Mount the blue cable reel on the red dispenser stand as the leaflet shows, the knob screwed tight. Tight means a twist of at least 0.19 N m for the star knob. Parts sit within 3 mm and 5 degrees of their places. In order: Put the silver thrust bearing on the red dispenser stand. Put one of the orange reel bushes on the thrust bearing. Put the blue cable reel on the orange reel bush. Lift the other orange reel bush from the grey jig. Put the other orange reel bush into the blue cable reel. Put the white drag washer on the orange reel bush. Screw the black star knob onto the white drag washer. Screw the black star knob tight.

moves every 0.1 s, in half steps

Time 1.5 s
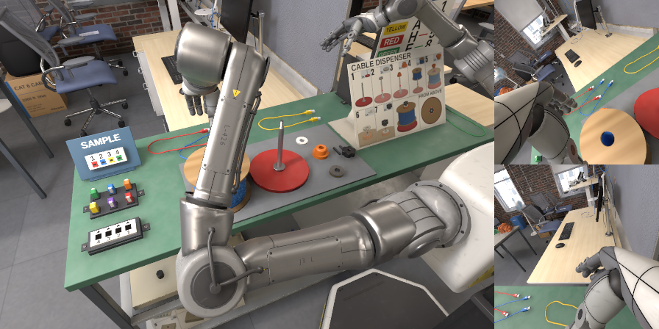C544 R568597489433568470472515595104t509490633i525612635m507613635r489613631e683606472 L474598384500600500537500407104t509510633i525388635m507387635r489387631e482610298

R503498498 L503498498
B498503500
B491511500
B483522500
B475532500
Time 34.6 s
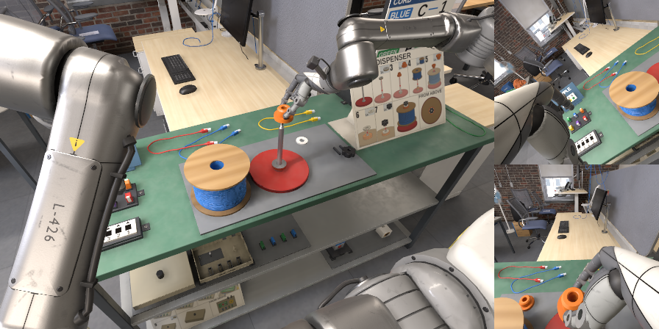C544 R521612418443582495493501600022t514522634i517571635m507549567r489547560e636566415 L445581334500600500537500407074t509510633i516388634m507453580r489456572e453592248

R492532498t501516497
R502536499t501516497
R503536498t501516497
R503538498t501516497
R503542498t501516497
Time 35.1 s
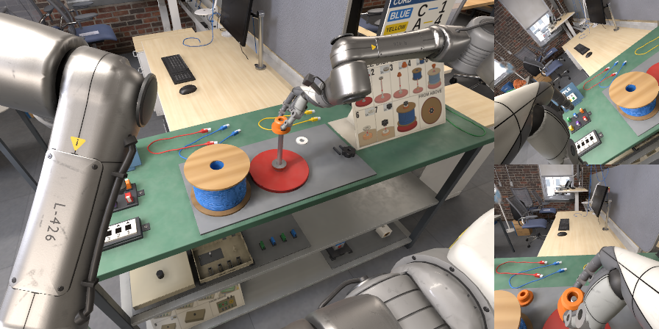C544 R520622418443582496494501600022t514522634i517571635m507549567r489547560e634571417 L445581334500600500537500407074t509510633i516388634m507453580r489456572e453592248

R503558501t501516497e492526505
R503576501t501516497
R502592499t501515497
R502602499t501516497i502487497
R503594501t501516497
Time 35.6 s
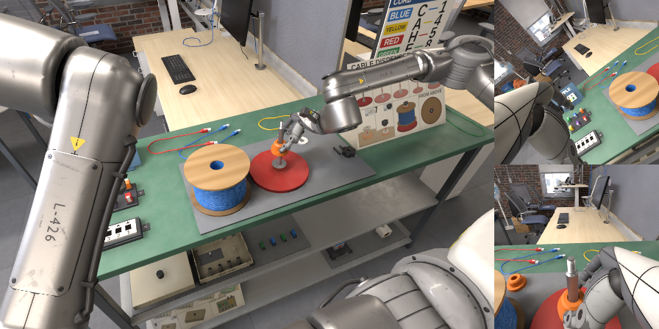C544 R520644418443582495493501600022t514522634i517571635m507549567r489547560e632582419 L445581334500600500537500407074t509510633i516388634m507453580r489456572e453592248

R502578499t501516497
R502556499t500516497
R502538499t500516497
R502520499t500516497
Rt500516497
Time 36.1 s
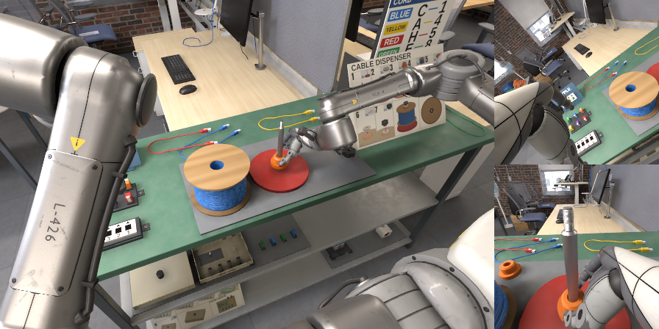C544 R520656418443582496493501600022t514522634i517571636m507549567r489547560e630591419 L445581334500600500537500407074t509510633i516388634m507453580r489456572e453592248

R502500499t500516497
Rt500516497
Rt501516497
Rt501516497
Rt501516497
Rt501516497
Rt501513498i501489497 Lt501497501i500505501
Rt500506499i500495499 L503506498500494493500t501494501i500508501
R500502500t500499500i500501500 L505516497499484484500t502491501i500511501
L504528495499474472500t502490500i500510500
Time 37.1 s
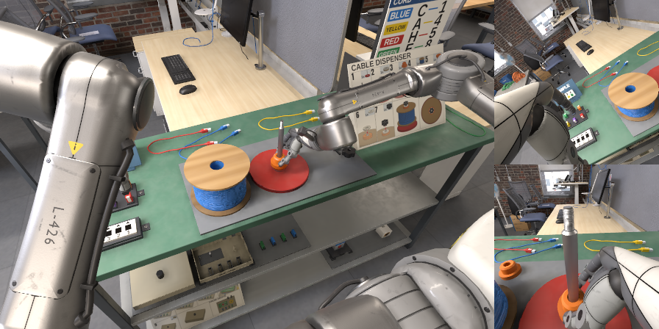C544 R520656418443582496494501600024t514520634i517572636m507549567r489547560e630591419 L446583333508600500544496410061t510502634i516398636m507453580r489456572e453593248

L506536494498468463500t502491500i500510500
Rt500499500i500501500 L507542493497462457500t502491500i500510500
R504498500t500498500i500503500 L506544491498460454500t502490500i500511500e506516482
R514480500t499495500i500509500m500499503r500499502 L506544491498458454500t502490500i500511500e509518473
R526456500t499492500i500516500m500498507r500498505 L507544489498458454500t502490500i500511500e506524480
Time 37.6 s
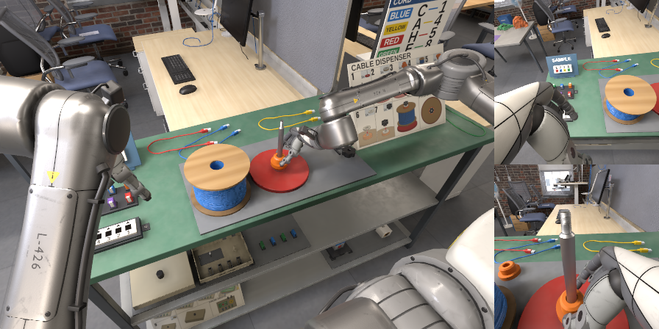C544 R521655418443582496494501600028t513518634i517575635m507549568r489547561e631590419 L448593332542591506565474428040t512489634i516413635m507453580r489456572e454599244

R538434500t499495500i499511500m500498508r500499506 L510542489498460454500t502490500i500511500e505534485
R543428501498502501500t501504500i499498500m500499510r500498509 L510544489498460454500t502491500i500511500e511524472
R534442498490504504500t501510500i499490500 L508546490496458455500t501492500i500505500e515518467
R521458492482510509500t502513500i500488500 L507544493496458455500t501493500i499505500
R507478484471516513500t502512500i500494500 L506548499498460454500t501492500i499504500
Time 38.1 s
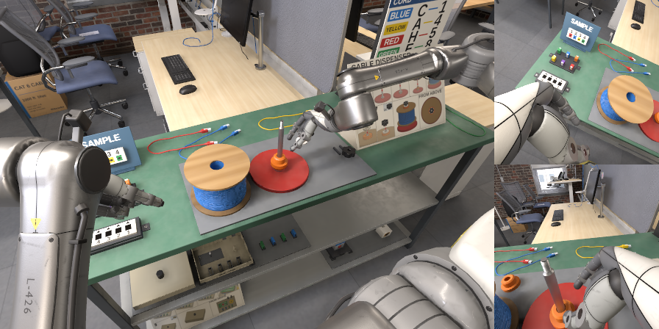C544 R529640417439579492499509600021t514523634i516575636m507547580r489544571e641582420 L451606331572564527569441459019t514475634i516426636m507453580r489456572e457607237

R499490479461522520500t501509500i500494500 L505552504498460454500t500496499i501509498m500500499r500500499
R495490477454526524500t499500499i500495499 L506550513498460454500t500501500i500502500m500501500
R496492474452528525500t500498500i500499500 L508552521496460455500t500499500m500500501
R498492473452528525500t500501500i500499500 L506556532497460457500t500497500i500501500m500500501
R496494472452526525500t500502500i500498500 L501560544497458457500t501485497i502514496m500500498r500500498
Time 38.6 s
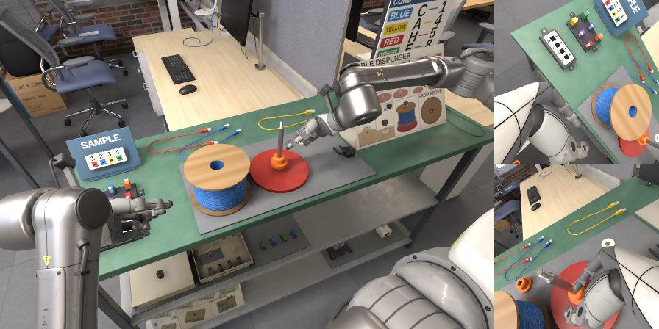C544 R526637411420557481515550585015t515528634i516572636m507547580r489544571e644591422 L452619338577534554549414483012t515470634i517431635m507453580r489456571e460617233

R495494473452526525500t501508499i501491498m500500498r500500498 L499562559499458456500t500499500i499500500m500499500r500500501
R495494473452528525500t500501500i500499500m499500500r500499500 L496564573499458456500t500501501i499496501m500500501
R495494473452528525500t500502500i500499500 L494564589497460457500m500500501
R495494473452528525500t500499501i499505501r500500501 L492562597498462459500
R492496472452526525500 L492556597499466465500
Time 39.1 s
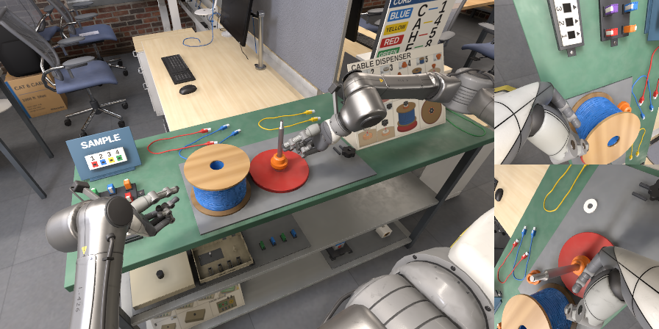C544 R523635404405529485518584551011t515531634i517569635m506547580r489543571e646604422 L450635361562507578515401498011t515469634i516430635m507453580r489456572e458623239

R486498473452526525500 L491548588499470472500
R470508479452528525500 L494536570499476479500
R451518486454528524500 L496524550499482487500
R434528496460524523500e454568484 L497510525499490494500
R429536507467520518500 L501502509
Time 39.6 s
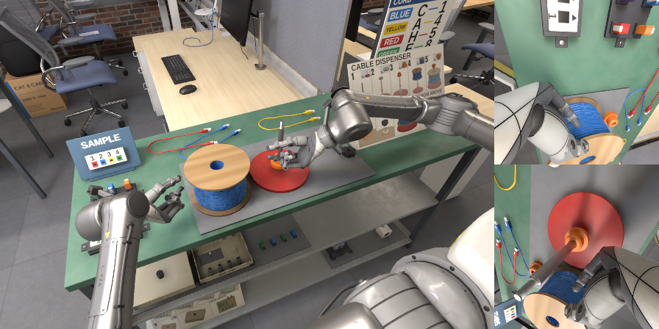C544 R512637401400506500506599513011t515531634i516570635m506547580r489543571e640621419 L448642375551500586500400500011t515469634i516430635m507453580r489456572e456628249

R438534510475514513500 L503498501
R454524510485508510500
R475512506494504506500
L503496498
hold
R504498500500500500500
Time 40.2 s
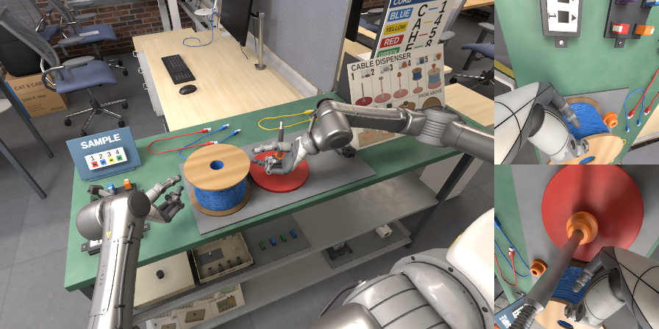C544 R502643404400499507499600500011t515531634i516570635m506547580r489543571e633629416 L448642375550500586500400500011t515469634i516430635m507453580r489456572e455628249

hold
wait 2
L503496498
L505494497
hold
hold
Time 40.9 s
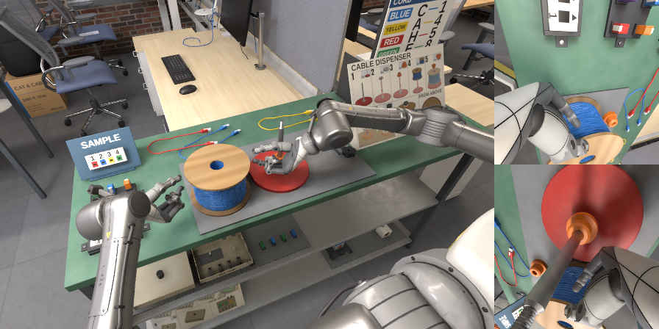C544 R502643404400499507499600500011t515531634i516570635m506547580r489543571e633629416 L448642375550500586500400500011t515469634i516430635m507453580r489456572e455628248

hold
R487496498 L509498511502500499500
R473494498 L516500525
R468496498 L518500529
R477496500t501503500i500499500 L516498523t500497500i500501500
R483496499t501505500i500495500 L515496517t501495500i501505500
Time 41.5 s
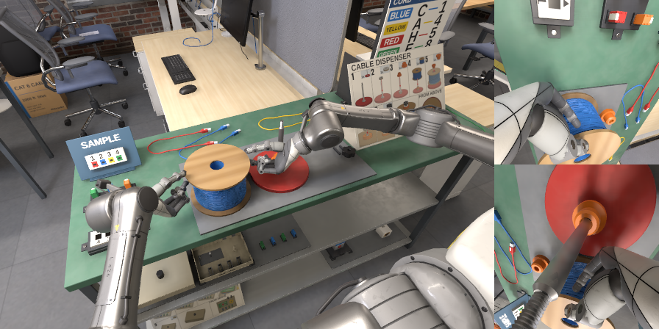C544 R496642404400500506500600500011t515531634i517570635m506547580r489543571e627628415 L451642380550500586500400500011t515469635i516430635m507453580r489456572e454629252

R486496500 L514498515t501491498i501507498m500500499r500500499
R492498498t500503499i500497499 L508498509t500498500i500501500m499500500
Rt501510497i501491497m500500498r500500498 L504498502i500499500m500500501
Rt501515495i502487495m501500496r500500497 Lt500493498i501507498m500500499r500500499
Rt501516495i502486495r500500497 Lt500500501i500499500m501500500r500500501
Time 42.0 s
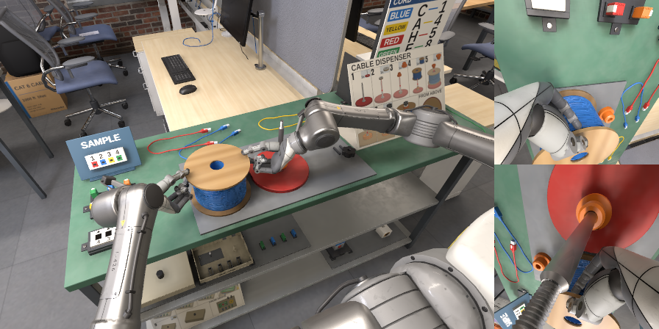C544 R493642404400500506500600500000t517540633i517562634m506547579r489544570e625628414 L452642383550500586500400500004t516464634i517434635m507453580r489456571e454629254

Rt502522491i504481492m500500497r500500497 Lt501497500i500501501m499500500r500500501
Rt503527487i505476488m500500497r500500497 Lt499504501i499499502m500500501
R503498501t502526488m500500497r500500497
Rt503527487i498475487m500500497r500501497 Li500505500
Rt503526488i503476488m500500497r500501497 Lt500501500i501506500
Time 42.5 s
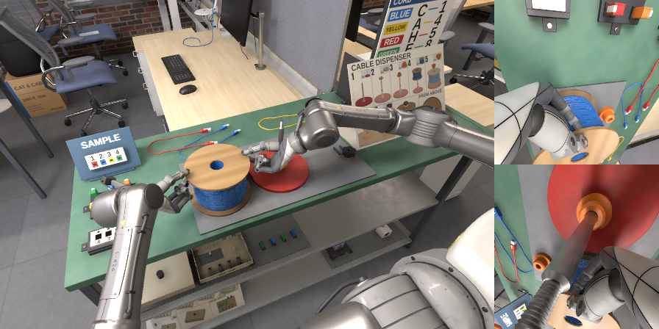C544 R493642404400500507500600500000t517543633i518559633m507547573r489544565e625628414 L452642383550500586500400500002t516464634i517438636m507453580r489456572e454629254

Rt503527487m500500497r500501497 Li501506500
Rt503527487m500500497r500501497 Lt500499500
Rt503527487m500500497 Lt501486496i502513494m500500498r500500498
Rt503527487m500501498r500501498 Lt503474490i505525487m500500496r500500497
Rt503527487m500501498r500501499 Lt504469485i507532481r500500497
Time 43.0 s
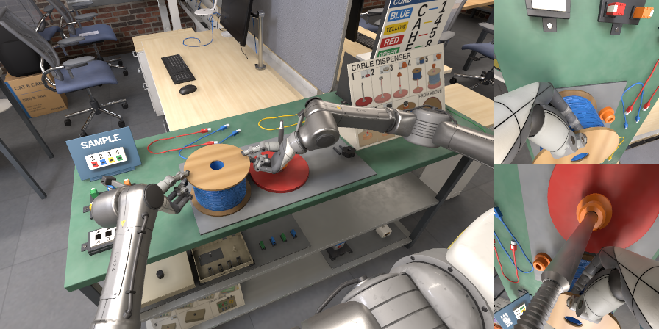C544 R493642404400500507500600500000t517543633i518558633m507547569r489545561e625628414 L452643383550500586500400500000t517459633i518442635m507453579r489456570e454629254

Rt503527487m500502499 Lt503471487i506531483m500500497r500500497
Rt503527487m500501499 Lt503472487m500500497r500500497
Rt503527487 Lt503472487m500500497r500500497
Rt504527487 Lt503472487m500500497r500499497
Rt504527487 Lt503472487m500500497r500499497
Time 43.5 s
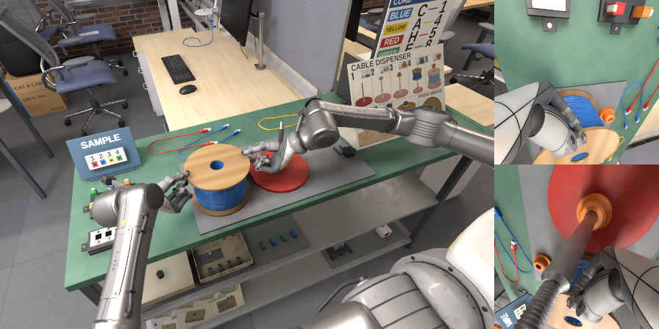C544 R493642404400500507500600500000t517543633i518558633m507549568r489546560e625628414 L452642383550500586500400500000t517458633i518442635m507453573r489456565e454629254

Rt504527487 Lt503472487m500500497r500499497
Rt504527487 Lt503472487m500500497r500499497
R502496496t504527487 Lt503472487m500500497r500499497
Rt504527487 Lt503472487m500499497
Rt504527487 Lt503472487r500499499
Rt504527487 Lt503472487
Rt504527487 Lt503472487
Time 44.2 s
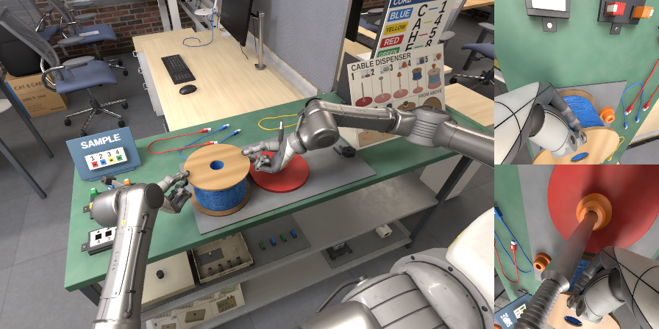C544 R493642404400500507500600500000t517543632i518559633m507549568r489546560e625627414 L452642383550500586500400500000t517458633i518442635m507452568r489454560e454629254

R502484496t504527487 L502484499t503472487
R502464496t504527487 L502464499t503472487
R504440495501502502500t503525488 L502438499t502474487
R511420495t502522489i505473486 L507418500503502501500t502476488
R520408495501506502500t502521490i505472486 L515406505503506501500t502476488
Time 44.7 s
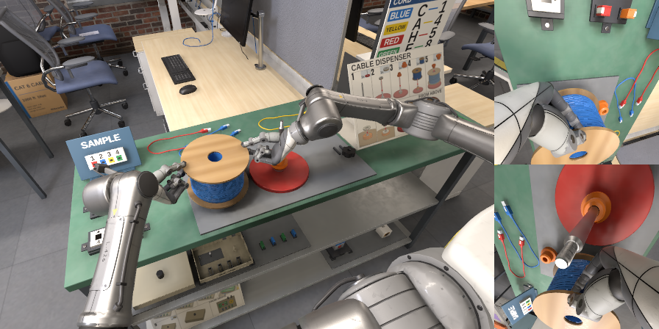C544 R494631404400500508500600501000t518546632i518562634m507549568r489546560e624622416 L452631383551500586500400500000t518456632i518440636m507452568r489453561e453624255

R526406496498510501500t502521490 L517406513500510500500t502476489
R531404497498516501500t502521490 L518402522502516499500t502476489i506534482
R539398495501520502500t502521490i505471485 L522398531502522499500t502476489
R547392492501524502500t502521490i505472486 L528390537503526501500t502476488
R550390493501526502500t502520490 L533386538503526501500t502476488
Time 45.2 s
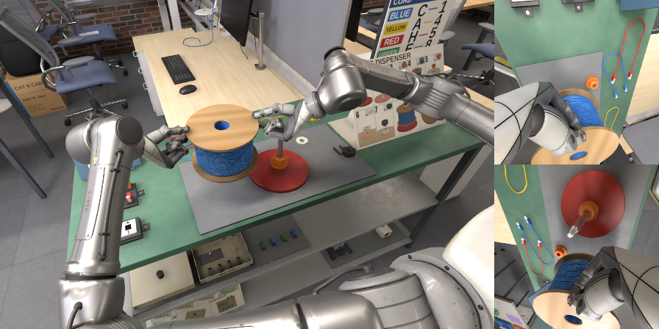C544 R503606404403500525500600500000t518546632i517562634m507549568r489546560e625606418 L458607391565500576500400500000t518456633i518440636m507452568r489453561e448614269

R551390492500528500500t502521490 L537388541503526501500t502476488
R552394493500528500500t502521490 L541392543502528499500t502476488
R564412500501528502500t502521490 L553410552502528499500t502476488
R583440512499526503500t502521490i506471485 L574436562502526499500t502477488i507534481
R596466522498526501500t502521490 L590464569502526499500t502476488
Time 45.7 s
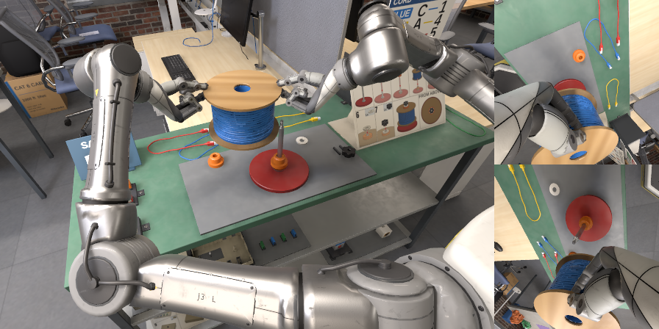C544 R519586406412499548499600500000t518546632i517562634m507549568r489546560e628587419 L472586403582500557499400500000t518456632i517440636m507452568r489453561e448606297

R603484525500524500500t502521490 L598482571503524501500t502476488
R595494524500522500500t502521490 L592492565503520501500t502476489
R583498519500520500500t502520490i506470484 L583496554502518499500t502476489
R567496513500516500500t502520490i506471485 L566496541502514499500t501476489
R549496507500512500500t502520490 L548496529502510499500t501476489
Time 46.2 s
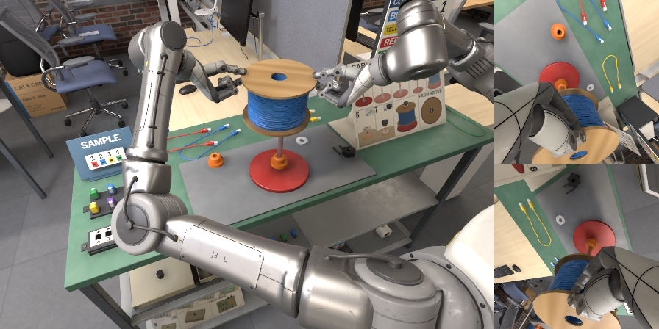C544 R539586412421500561499600500000t518546632i518562634m507549568r489546560e643585421 L493586417590500543500400500000t518456633i517440636m507452568r489453561e455606319

R531496504500508500500t501520490 L529494517t501476488
R516494499t501520490 L513496506500502500500t501476488
Rt501520490i506470484 Lt501476488
Rt501520490 L502494496t501476488
Rt501520490 Lt501476489
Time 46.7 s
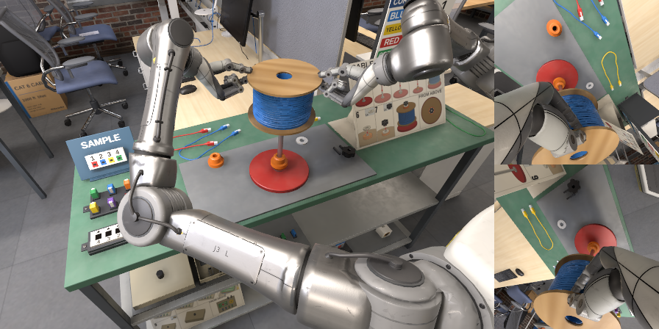C544 R543586413423500564500600500000t518546632i518562634m507549568r489546560e645584421 L496586420592501540501400500000t518456632i517440636m507452568r489453561e456606323

R507502493t501520491 L503500493t501476489i507534481
R507516489t501520491 L505514490t501477489
R507534489t501520491 L504534488t501476489
R504548491t501520491 L502552492t501476489
R504564495t501520490 L501566494t501476489
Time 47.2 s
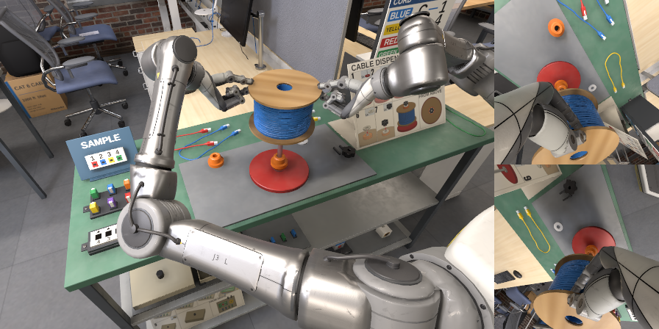C544 R543595412423500564500600500000t518546632i518562634m507549568r489546560e645589421 L497595419591500540500400500000t518456633i518440636m507452568r489453561e455610320

R505576497t501520491 L502576496t501476489
R505584497t501520491 L503582498t501476489
R504586495t501519491 L503584498t501476489
R504578495t501519491 L504578495t501477489
R504566495t500519491 L504566495t501477489
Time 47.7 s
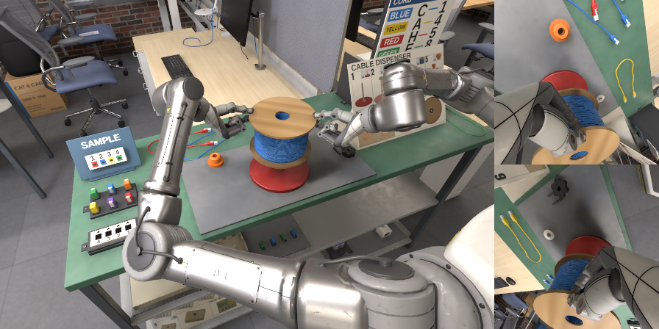C544 R543617412423500564500600500000t518546632i518562634m507549568r489546560e647603422 L497617419591500540500400500000t518456633i518440636m507452568r489453561e455623315

R504550495t500519491 L505548497t501477489
R505536497t500519491 L505532497t501477489
R503526498t500519491e506518499 L505524497t500477489
R503522498t500519491e506516499 L503520498t500477489
R502522499t500519491e506518499 L504520500t500477489
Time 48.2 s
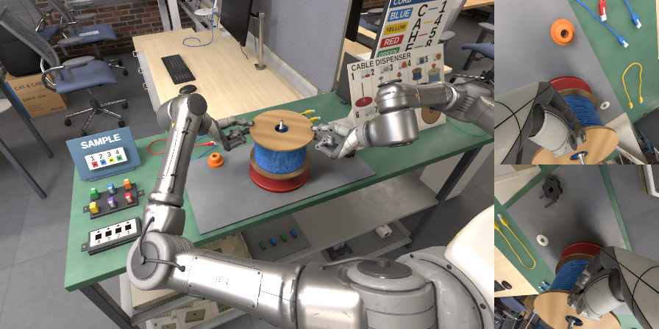C544 R543627412423500564500600500000t518546632i518562634m507549568r489546560e649610421 L497627419591500540500400500000t518456633i518440636m507452568r489453561e456628312

R501522502t500519491e509522499 L504520502t500477489
R502516503t500519491e505518497 L504514502t500477489
R503506501t500519491e504506500 L503504501t500477489i507535481e509514511
Rt500521491i505470484 L503498498t500476489e508512509
Rt500521490 Lt500476489i507534481e504506507
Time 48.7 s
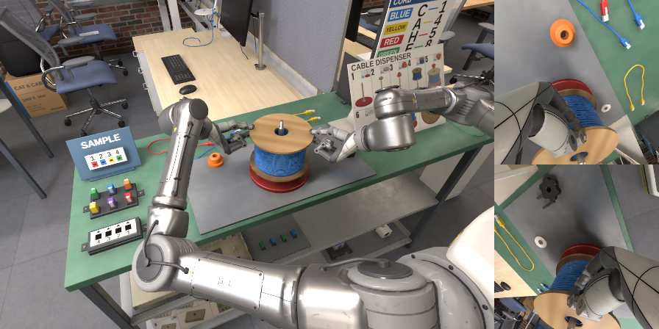C544 R543630413423500564499600500000t518544632i518560634m507549567r489546560e650613421 L497630419591500540500400500000t517457633i518441635m507452568r489453561e457631313

Rt500522490 Lt500475488
R503500498t500512495i502485493 L503500498t500487495i503518492
R503502498t500501500i499501500 L503500498t500499500i500499500
Rt500500499 L503500498t500500499
Rt500500499i500502500 Lt500500499i500499500
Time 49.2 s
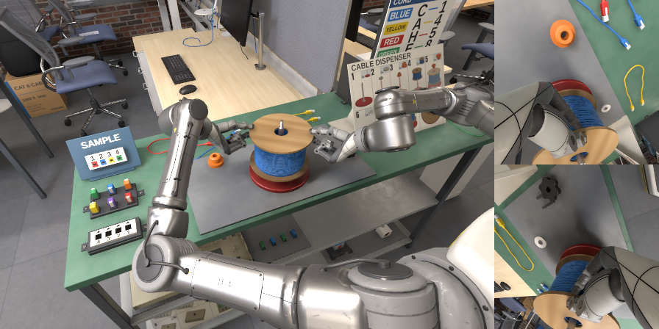C544 R543631413423499564499600500000t517541633i518561634m507549568r489546560e650613421 L497631420591500541500400499000t517459633i518440636m507452568r489453561e457631313

Rt500501499 Li500499500
R502500499t500501500i500502500 Lt500501500
Rt500497500i500505501m500500501 L490498492t499504500i499494500m500500501
Rt499493500i499507501m500500502r500498505 L467498481t498510501i498488500m500500502r500502505
Rt499491500m500498508r500499506 L451500478505502504500t499505501i499493500
